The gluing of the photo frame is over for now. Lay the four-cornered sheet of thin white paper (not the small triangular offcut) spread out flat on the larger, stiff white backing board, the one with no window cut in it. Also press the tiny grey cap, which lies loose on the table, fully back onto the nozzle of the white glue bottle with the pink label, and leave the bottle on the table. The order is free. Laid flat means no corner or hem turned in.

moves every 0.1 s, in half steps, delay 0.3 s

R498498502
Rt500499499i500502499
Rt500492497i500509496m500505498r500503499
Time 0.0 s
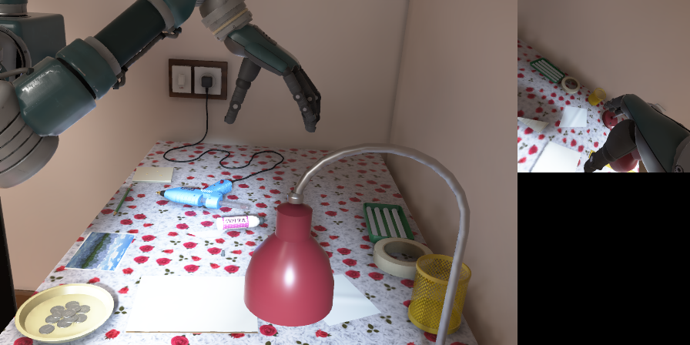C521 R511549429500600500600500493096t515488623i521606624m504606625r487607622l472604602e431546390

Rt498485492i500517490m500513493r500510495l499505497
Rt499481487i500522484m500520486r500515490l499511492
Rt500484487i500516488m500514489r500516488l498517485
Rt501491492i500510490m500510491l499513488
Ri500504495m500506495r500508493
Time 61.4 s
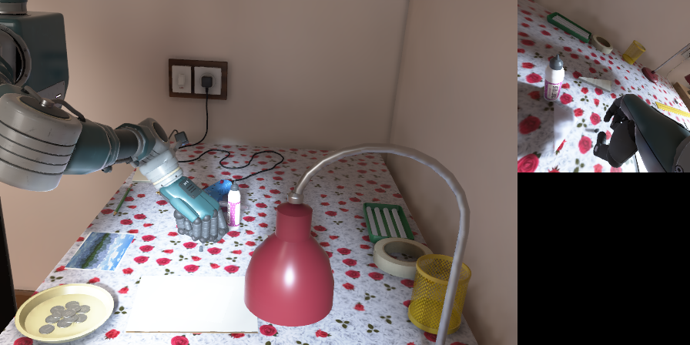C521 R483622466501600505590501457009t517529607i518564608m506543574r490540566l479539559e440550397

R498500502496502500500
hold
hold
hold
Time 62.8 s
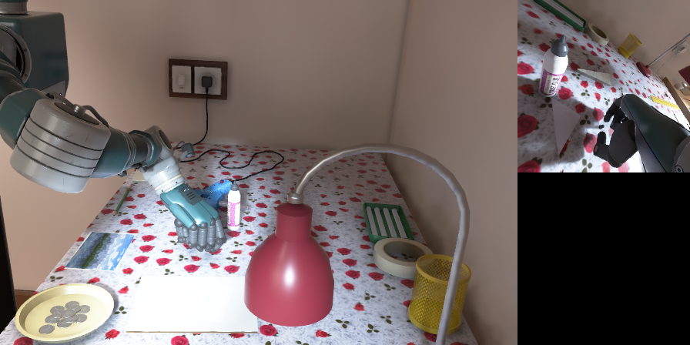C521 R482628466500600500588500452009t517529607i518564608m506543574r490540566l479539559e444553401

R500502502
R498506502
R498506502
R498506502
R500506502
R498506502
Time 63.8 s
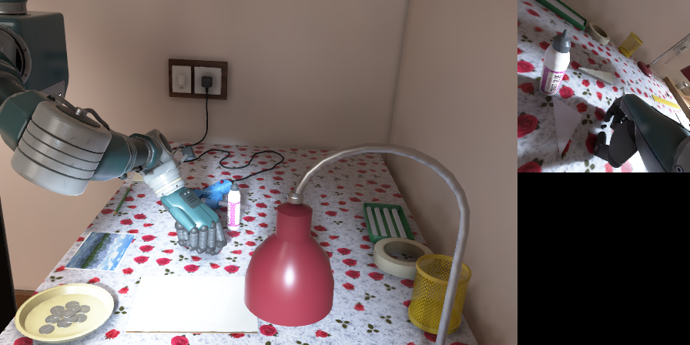C521 R482629466500600500588500452009t517529606i518564607m506543574r490540566l479539559e444554402

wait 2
Rt500502500i500498500
R498498502t500505500i501495500
hold
Ri501495500
Rt500502500i500495500
Ri500495500
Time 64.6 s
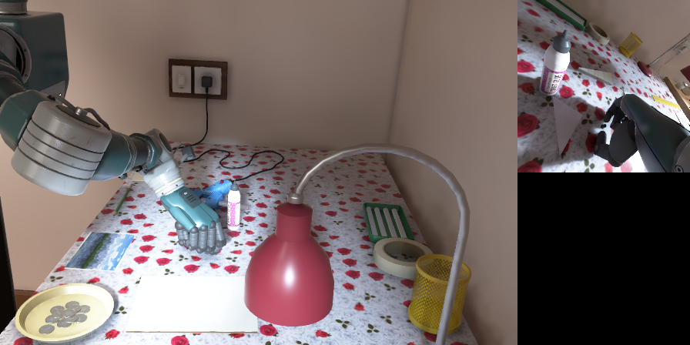C521 R482629466500600500588500452004t517533607i518561608m506543575r490540566l479539559e444554402

Rt500502500i500495500
Rt500499499i500499499
Rt500501498i500498498m500501498r500500499l500500499
Rt501503498i501497498m500500497r500500497l501500497
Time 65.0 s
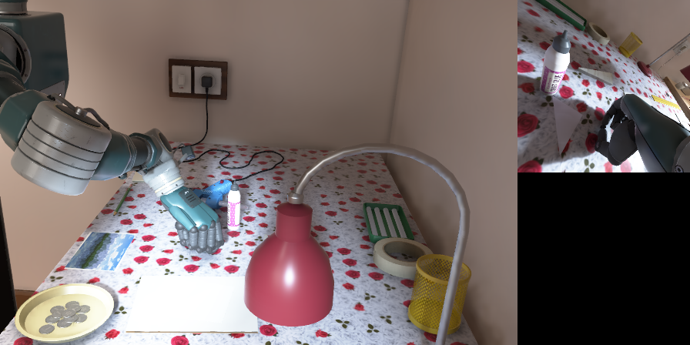C521 R482629466500600500588500452000t517535607i519556608m506543575r490540566l479539559e444554402

Rm500500497
Ri501497499m500500497r500500497l501501497
Rt500504499i500497499m500500497r500500497
R498496500m500500497r500500497l500500498
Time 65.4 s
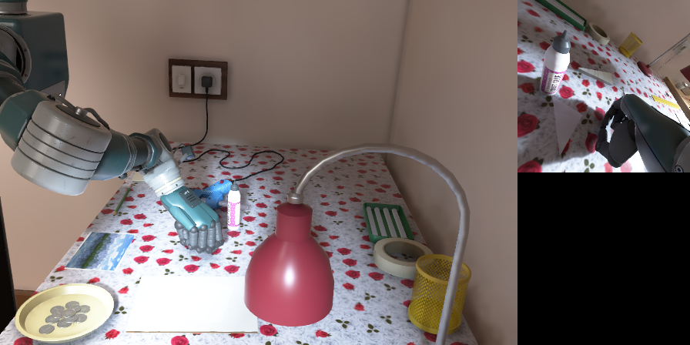C521 R482629466500600500588500452000t518535606i519555607m506543572r490540564l479539557e444554402

R498490502i500496499m500500497r500500497l500500498
R498482502i501496498m500500497r500501498l500500498
R498474502
R504456510m500501498r499501499l500501499
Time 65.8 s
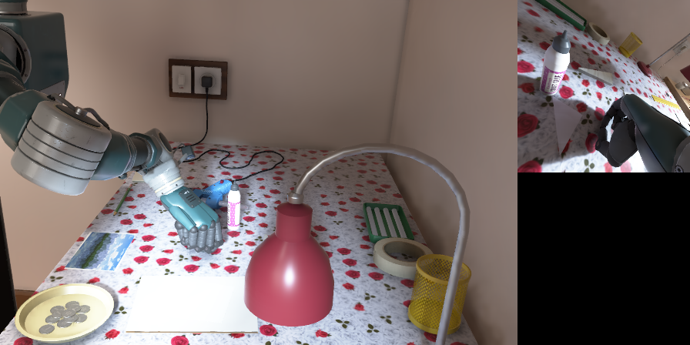C521 R482629466500600500588500452000t518536606i519555608m506543568r490540560l479540555e444554402

R513434527498500496500
R520420541496500494500r500501499l500501499
R522414547494500494500
R522414547496500494500
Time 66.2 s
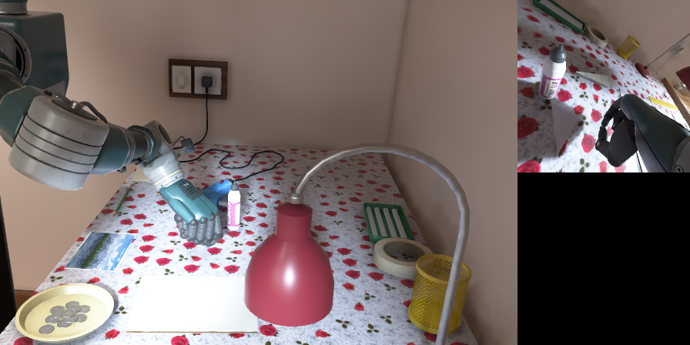C521 R483622467500600500588500452000t518536606i519554608m506544565r490541558l479540553e446550402

R522414545496500492500
R526426551496500494500
R534450565
R535478569498500498500
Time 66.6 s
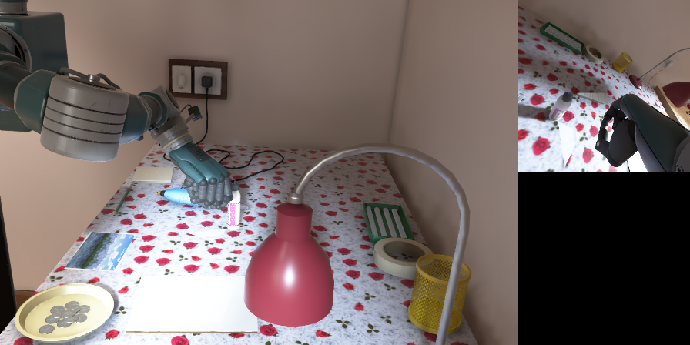C521 R488605476505600498588494452000t518536606i519554608m506545565r490542558l478541552e453542410

R532498561
R522508545
R513512527
R504510510
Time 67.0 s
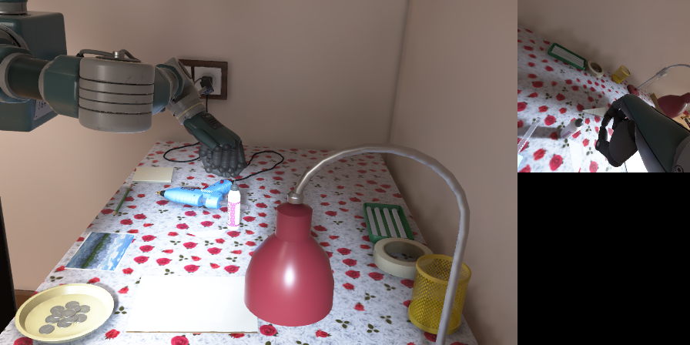C521 R495596488507600495587491452000t518536606i519554608m506545565r490542558l478541552e461540422

hold
hold
hold
hold
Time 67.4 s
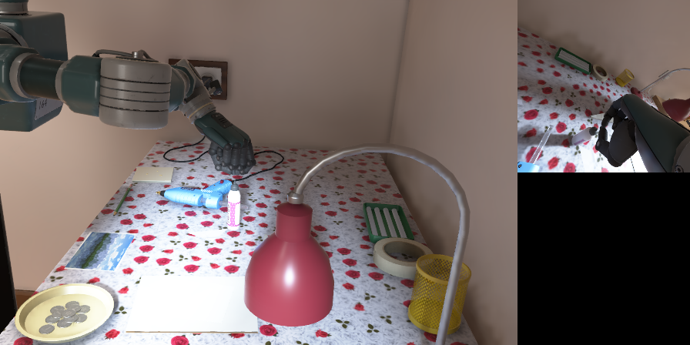C521 R497598492508600496587491452000t518536606i519554608m506545565r490542558l478541552e463541425

hold
R500502504t501505498i501495497m500500499r499501499
R502506504m500500498l500501499
R502508504i501494497r500501499
R500510504r500501499
R498508502
R498506502
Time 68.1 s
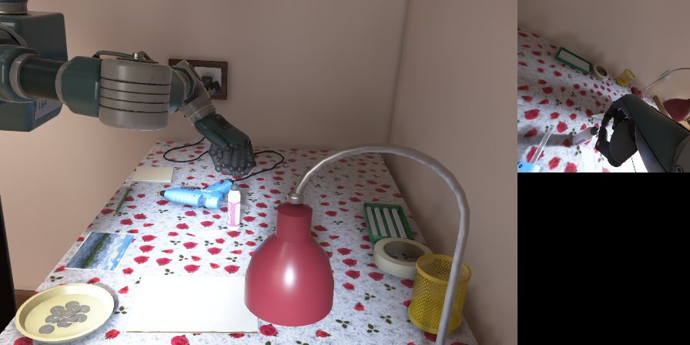C521 R498599493508600496587491452000t518536606i519554608m506545564r490543557l478542552e463541426

R498504502
R498504502
R500504502
R500504502
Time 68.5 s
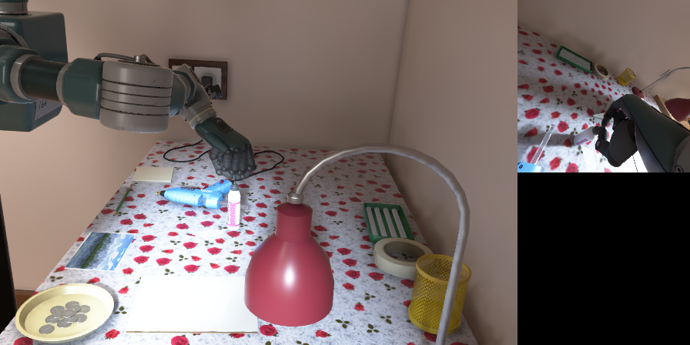C521 R498601493508600496587491452000t518536606i519554608m506545563r490543556l478542551e463542426

R498506502
R498500502
hold
hold
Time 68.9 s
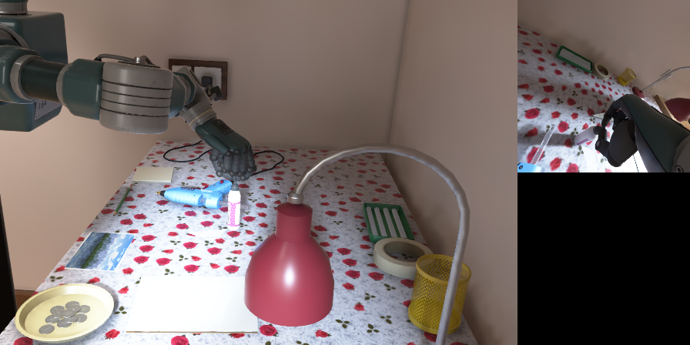C521 R498602493508600496587491452000t518536606i519554608m506545563r490543556l478542551e463542426

hold
hold
hold
R498494502
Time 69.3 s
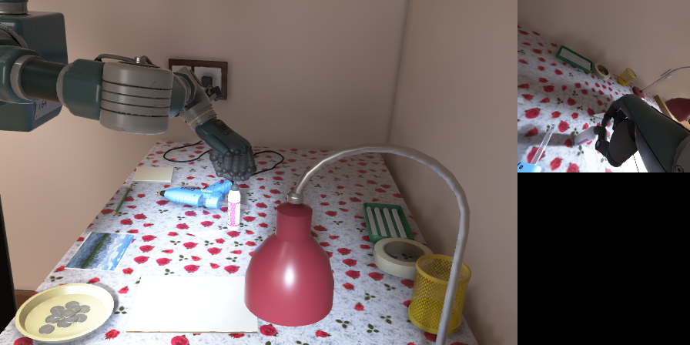C521 R498602493508600496587491452000t518536606i519554608m506545563r490543556l478542551e463542426

R498490502
R498488502
R498490502
hold
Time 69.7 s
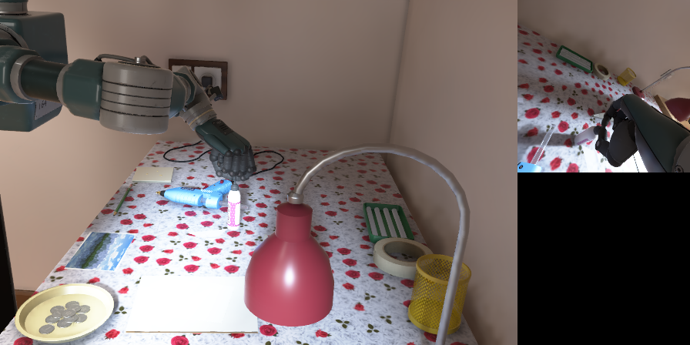C521 R498601493508600496587491452000t518536606i519554608m506545563r490543556l478542551e463542426

R498496502
hold
hold
hold
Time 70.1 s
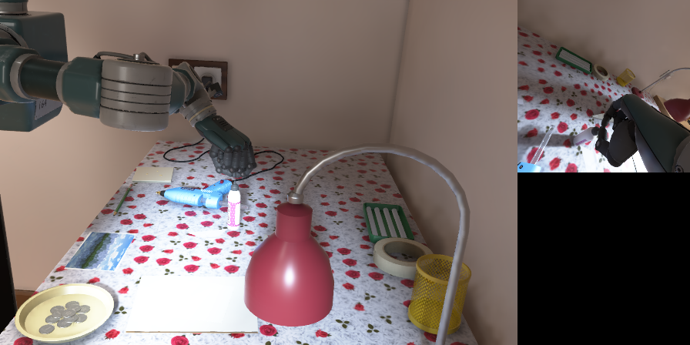C521 R498599493508600496587491452000t518536606i519554608m506545563r490543556l478542551e463541426

R498500500
R498502500
R498504498
R498506500
hold
R500504504
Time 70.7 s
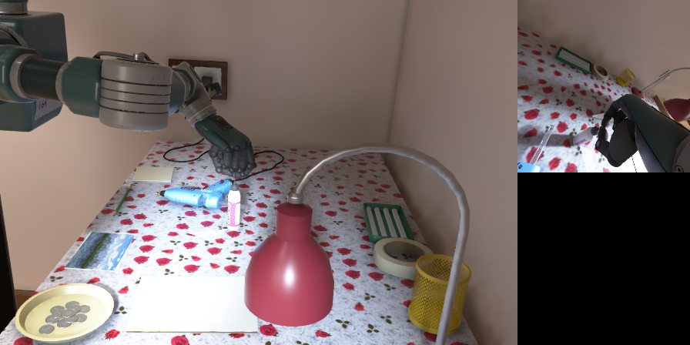C521 R498600492508600496587491452000t518536606i519554608m506545563r490543556l478542551e463541426

R500504502
R498504502
R498502502
R498502502
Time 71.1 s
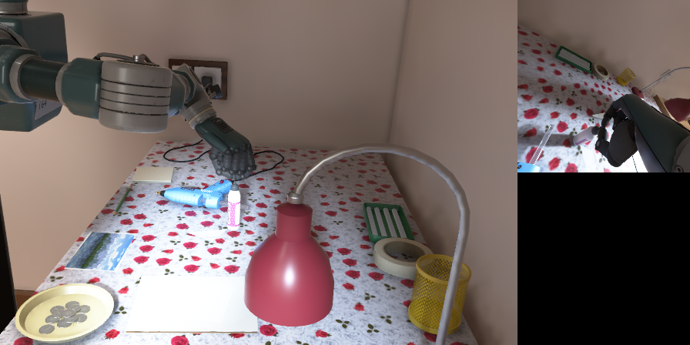C521 R498601492508600496587491452000t518536606i519554608m506545563r490543556l478542551e463542426

R498504502
R498504502
hold
R498502502
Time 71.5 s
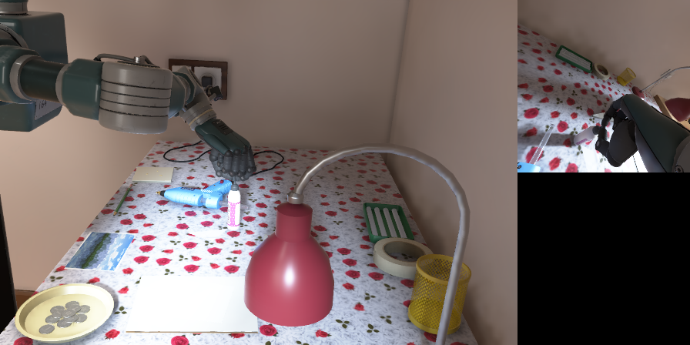C521 R498602492508600496587491452000t518536606i519554608m506545563r490543556l478542551e463542426

R498504502
hold
R498502502
R498502502
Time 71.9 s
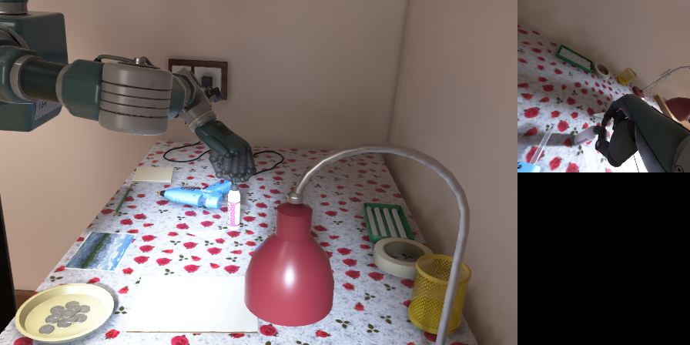C521 R498603492508600496587491452000t518536606i519554608m506545563r490543556l478542551e463543426

hold
hold
Rt502507497i501493495
Rt502512494i502489492m500500501r500499500
Rt503515492i503486490
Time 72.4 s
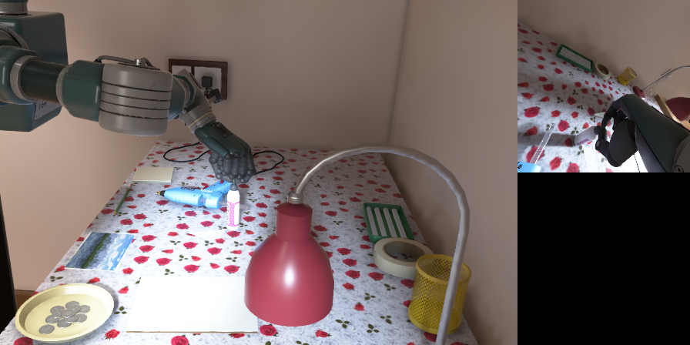C521 R498603492508600496587491452000t518536606i519554608m506545563r490543556l478542551e463543426

Rt502516492m500501500
Rr500501499
hold
hold
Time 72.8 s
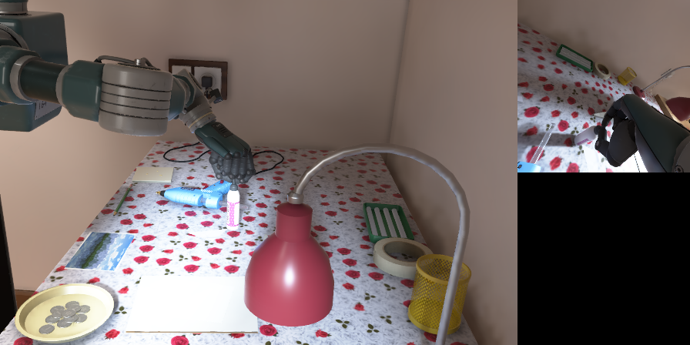C521 R498603492508600496587491452000t519536606i519554608m506545564r490542556l478542551e463543426

R500500502
R502500500
R502500498
R500502498
hold
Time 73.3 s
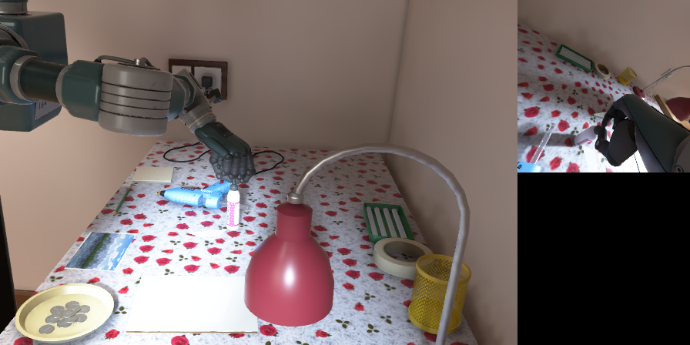C521 R498603492508600496587491452000t519536607i519554608m506545563r490543556l478542551e463543426

R498504502
R498506502
R498508502
R498508502
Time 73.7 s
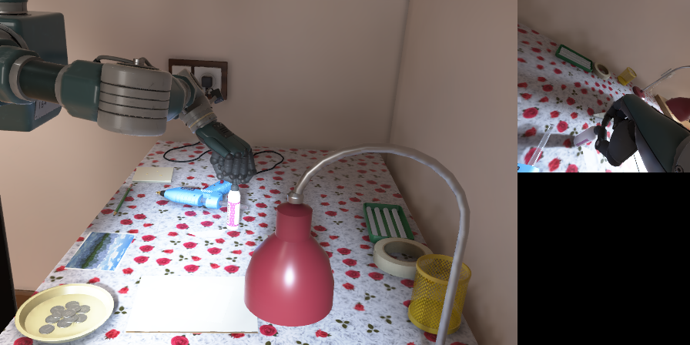C521 R498603492508600496587491452000t519536606i519554608m506545563r490543556l478542551e462543425

R498510502
hold
R498510502
R498512502
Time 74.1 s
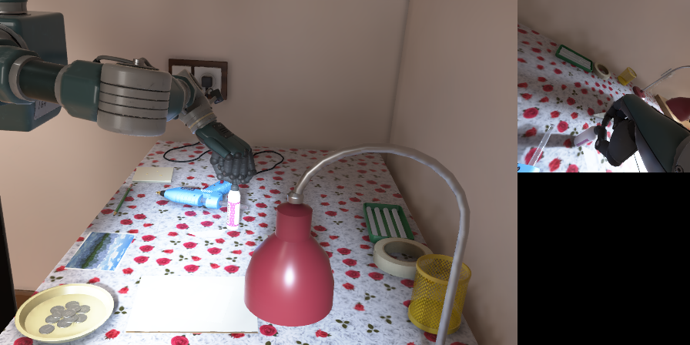C521 R498603492508600496587491452000t519536606i519554608m506545563r490543556l478542551e463543425

hold
R498512500
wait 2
R498504502t501508497i502492496
R498498502t500500501i500499500
R498498502t500499500i500501500
R498498502t500498500i499502500
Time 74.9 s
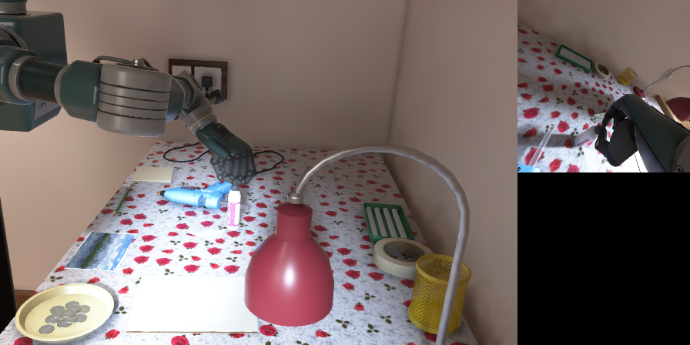C521 R498603492508600496587491452000t519536606i519554608m506545563r490543556l478542551e463543425

R496492502t500498499i499502499
R496486502t500497500i499503499
R496472502502502498500t499492501i498510500m500499504r500498503l501498502
R494464502504506494500t498489501i498513500m500500506r500499503l500499503
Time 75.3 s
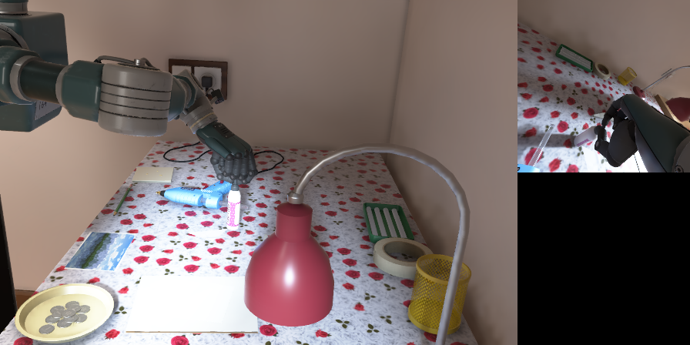C521 R498603492508600496587491452002t519534606i519556608m506545563r490543556l478542551e463543425

R482468499513514484500t499493501m500500506r500498506l500498506e496460494
R470484497519524475500t499497499m500500505r500499504l500499504e498452500
R464492497523530469500m500499504e502456510
R464496499523530469500m500499504r500500502l501500502e505470516
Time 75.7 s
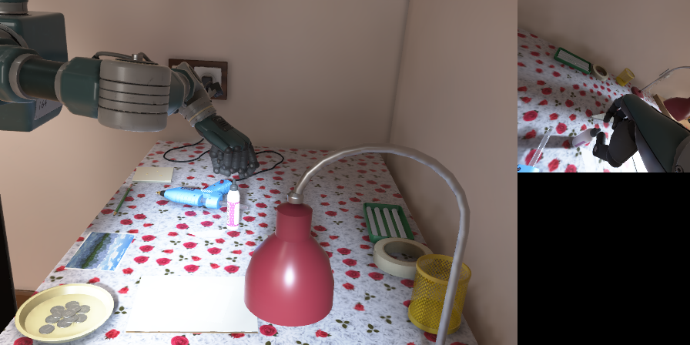C521 R497597492512599499585489448018t517524607i517569607m506545569r490542560l478540555e462539425

R464498501525530469500r500500502e509470528
R464502501525532469500r500500502e513476537
R466504501525532467500r500500502l500500501e516480543
R472508501523530469500e516490555
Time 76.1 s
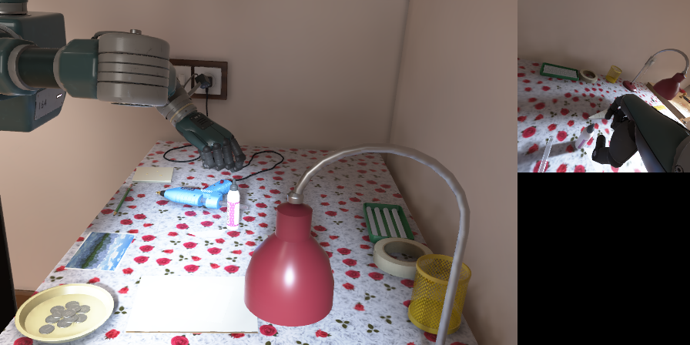C521 R491596492535593510569482430018t517523606i517570607m506544574r490541563l479539558e463531428

R482516501523530469500e518498559
R490526504523532469500r500499501l500500501e520512563
R496532504525532467500e518532559
R498534506525530467500e516528565
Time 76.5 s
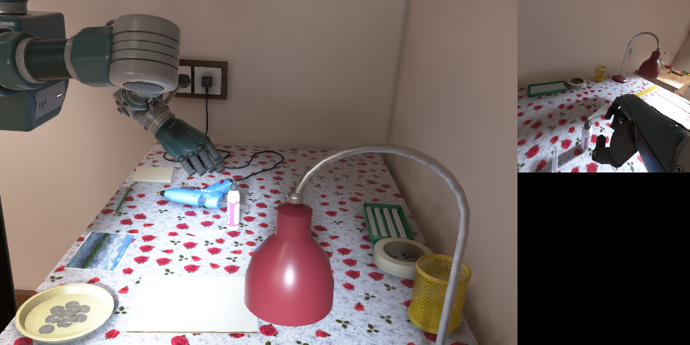C521 R487597492554582515551482416018t517523606i517570607m506544574r490541565l479539559e467528438

R498532504525530467500e513514573
R496532506523530469500e511506580
R496528506521526473500e505508574
R498522506517522479500e502510556
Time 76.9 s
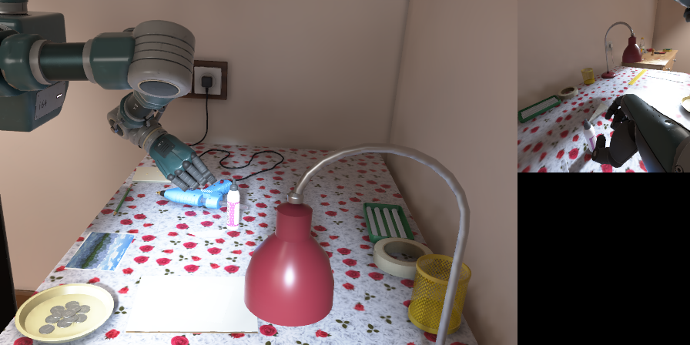C521 R487602492575565514528489405018t517523606i517570607m506544574r490540566l478539560e470533452

R500514502511514486500e501506532
R500508502506508494500e499506516
Re500500504
hold
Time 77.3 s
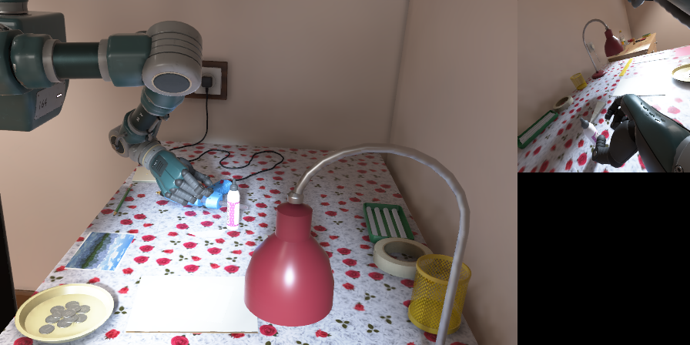C521 R487607493587548507509499400018t517523606i517570607m506544574r490540566l478539560e471535464

R498498502500500500500
hold
R498500500
Rt500500502i500501503m500500501
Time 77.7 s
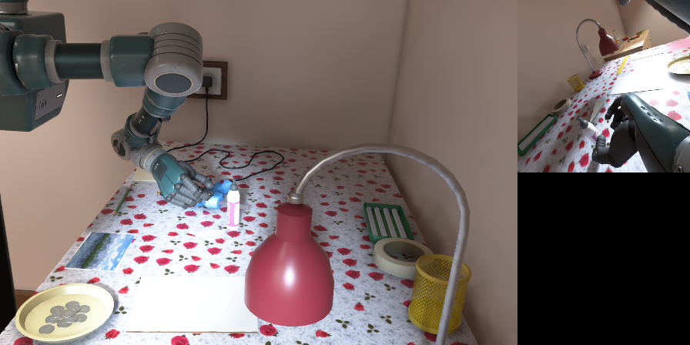C521 R487608493588547507508500400018t517523606i517570607m506544574r490540566l478539560e471535464

Rt501495509i499508511m499501512r500499505l501499501
Rt502482517i501521517m498509532r499501524l502495512
Rt499471515i503528513m498537546r497526549l499510538
Rt500472507i504521505m498559535r497557548l493543546
Rt498484500i504509500m500550516r499556527l491565526
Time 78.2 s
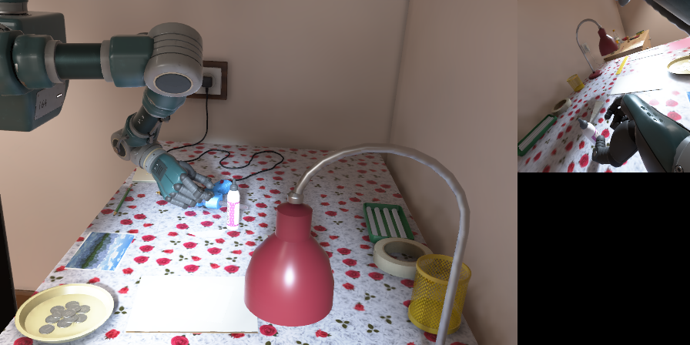C521 R487608493588547507508500400031t518516617i516581620m506545590r490538575l480537564e471535464

Rt498493498i502505498m500527501r500536505l492552503
Rr500518498l500522495
Rl501508496
Rm500501500r500505499
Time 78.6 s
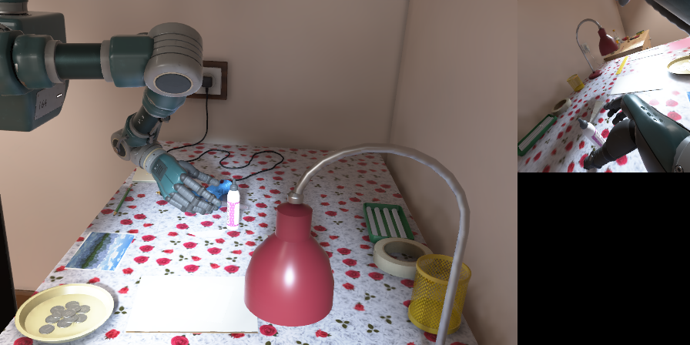C521 R487608493588547507508500400096t516489624i521603625m504604626r488597623l471596606e471535464

hold
hold
hold
hold
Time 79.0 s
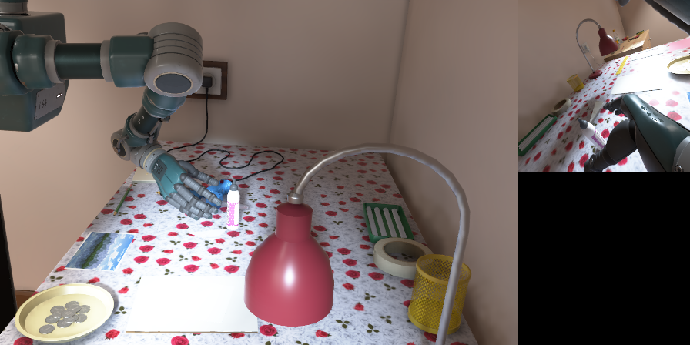C521 R487608493588547507508500400096t515488623i521602625m504607625r487606622l472604602e471535464

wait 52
R504502502t500511501i500497500m500495500r500495500l500497502
R512508504i500497500e500514492
R520514505t500509501m500495500r500495500l500497502e501524486
R524518503t500507500m500495500r500495500l501496502e500520488
R528518503t500507500m500495500r500495500
R528518505t500506500m500495500r500495500l500497502
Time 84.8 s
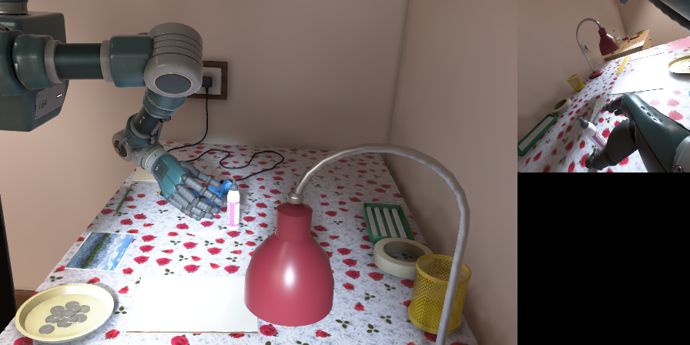C521 R489609493588547507508500400086t515498624i520596627m504602625r488602622l472602604e471537463

R524514505t500507500i501509497m500495500r500495500l500497502
R518512505t500507500m500495500r500495500l500496502
R512508502t500506500m500495500r500495500l500496502
R508506502t500505500m500495500r500495500
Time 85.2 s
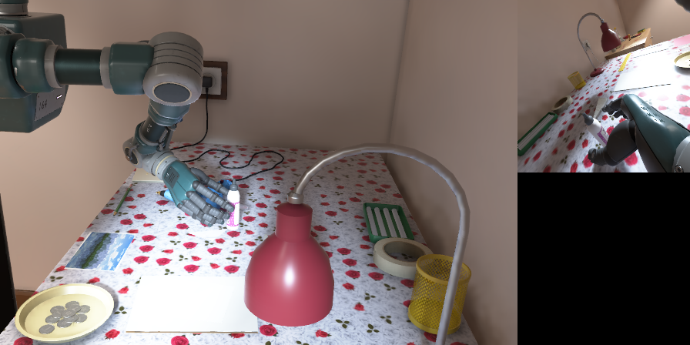C521 R495613493588547507508500400075t515506624i520595627m504596625r488595622l472597606e471539462

Rm500495500r500495500l500496501
Rt500503500i500504499m500495500r500495500l500497501
Rt500503500m500495500r500495500l500493501
Rm500495500r500495500l500493501
